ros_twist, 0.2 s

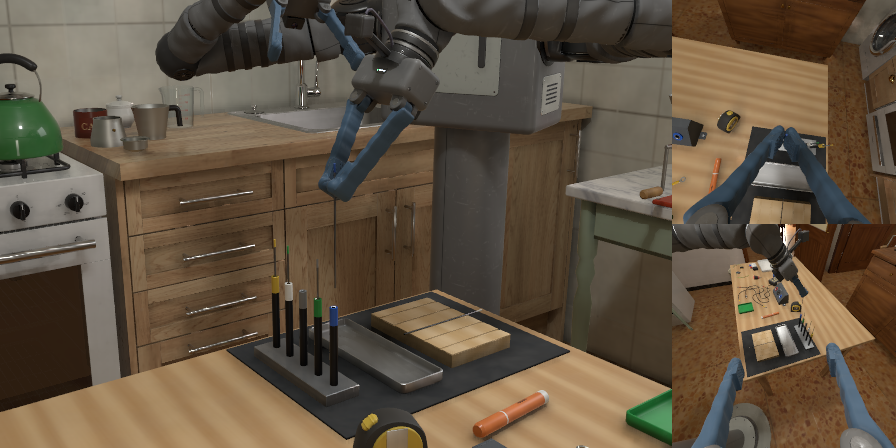R 422 -89 379, 51 61 -61, 82 -56 13, 124. L 719 137 256, 54 -23 -81, -38 -93 1, 1. Camera 1451 602 459, -81 -52 -27, -54 84 0

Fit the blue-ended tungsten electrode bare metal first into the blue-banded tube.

right_twist: {linear: {x: 0.000, y: 0.000, z: 0.000}, angular: {x: 0.00, y: 0.00, z: 0.00}}
right_gripper: {position: 0.124}
left_twist: {linear: {x: 0.036, y: 0.003, z: -0.028}, angular: {x: 0.00, y: 0.00, z: 0.00}}
left_gripper: {position: 0.000}
